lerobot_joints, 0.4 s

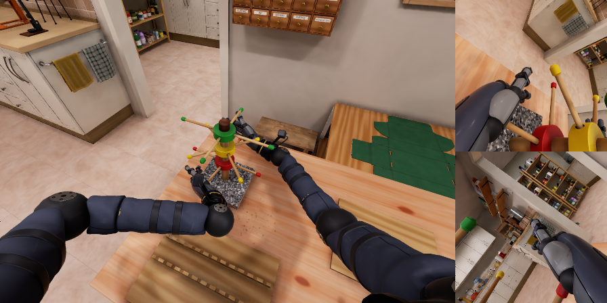R joints 35 15 -20 48 137 -49 -23, 682 -101 152, 6 99 14, 99 -7 9, 0, tips 56 104 75, 21 106 124, 4 107 126, -13 107 121, -32 103 103. L joints 61 12 -104 104 -6 -98 -148, 536 -32 127, 85 -50 -19, -38 -81 45, 0, tips 56 -104 75, 21 -105 125, 4 -106 126, -12 -107 122, -32 -102 104. Torso joints 670. Base. Head -10 47. Camera 128 -13 641, 67 -12 -73, -17 -99 0
{"right_j1.pos": 34.6, "right_j2.pos": 14.5, "right_j3.pos": -20.2, "right_j4.pos": 48.2, "right_j5.pos": 136.9, "right_j6.pos": -48.6, "right_j7.pos": -23.3, "right_grip.pos": 0, "right_thumb_x.pos": 55.7, "right_thumb_y.pos": 103.6, "right_thumb_z.pos": 74.7, "right_index_x.pos": 20.7, "right_index_y.pos": 105.9, "right_index_z.pos": 124.1, "right_middle_x.pos": 3.8, "right_middle_y.pos": 106.8, "right_middle_z.pos": 125.6, "right_ring_x.pos": -12.7, "right_ring_y.pos": 106.9, "right_ring_z.pos": 121.5, "right_little_x.pos": -31.9, "right_little_y.pos": 103.0, "right_little_z.pos": 102.9, "left_j1.pos": 61.2, "left_j2.pos": 12.1, "left_j3.pos": -104.3, "left_j4.pos": 103.5, "left_j5.pos": -5.6, "left_j6.pos": -97.9, "left_j7.pos": -147.9, "left_grip.pos": 0, "left_thumb_x.pos": 55.7, "left_thumb_y.pos": -103.6, "left_thumb_z.pos": 74.8, "left_index_x.pos": 20.7, "left_index_y.pos": -104.7, "left_index_z.pos": 124.5, "left_middle_x.pos": 4.0, "left_middle_y.pos": -106.5, "left_middle_z.pos": 125.6, "left_ring_x.pos": -12.4, "left_ring_y.pos": -106.8, "left_ring_z.pos": 121.6, "left_little_x.pos": -31.6, "left_little_y.pos": -102.1, "left_little_z.pos": 103.7, "t1.pos": 669.7, "forward.pos": 0.0, "left.pos": 0.0, "turn_left.pos": 0.0, "pan.pos": -9.7, "tilt.pos": 46.9}

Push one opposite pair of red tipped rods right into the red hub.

{"right_j1.pos": 34.7, "right_j2.pos": 14.5, "right_j3.pos": -20.2, "right_j4.pos": 48.0, "right_j5.pos": 136.9, "right_j6.pos": -48.7, "right_j7.pos": -23.3, "right_grip.pos": 0, "right_thumb_x.pos": 55.8, "right_thumb_y.pos": 103.7, "right_thumb_z.pos": 74.7, "right_index_x.pos": 20.7, "right_index_y.pos": 105.9, "right_index_z.pos": 124.2, "right_middle_x.pos": 3.8, "right_middle_y.pos": 107.0, "right_middle_z.pos": 125.8, "right_ring_x.pos": -12.7, "right_ring_y.pos": 106.9, "right_ring_z.pos": 121.5, "right_little_x.pos": -32.3, "right_little_y.pos": 103.8, "right_little_z.pos": 102.3, "left_j1.pos": 59.0, "left_j2.pos": 10.1, "left_j3.pos": -104.6, "left_j4.pos": 101.0, "left_j5.pos": -9.2, "left_j6.pos": -101.1, "left_j7.pos": -143.8, "left_grip.pos": 0, "left_thumb_x.pos": 55.8, "left_thumb_y.pos": -103.8, "left_thumb_z.pos": 74.8, "left_index_x.pos": 20.7, "left_index_y.pos": -106.0, "left_index_z.pos": 124.0, "left_middle_x.pos": 4.0, "left_middle_y.pos": -106.3, "left_middle_z.pos": 125.6, "left_ring_x.pos": -12.3, "left_ring_y.pos": -106.6, "left_ring_z.pos": 121.7, "left_little_x.pos": -31.9, "left_little_y.pos": -103.7, "left_little_z.pos": 103.3, "t1.pos": 669.7, "forward.pos": 0.0, "left.pos": 0.0, "turn_left.pos": 0.0, "pan.pos": -9.7, "tilt.pos": 46.9}
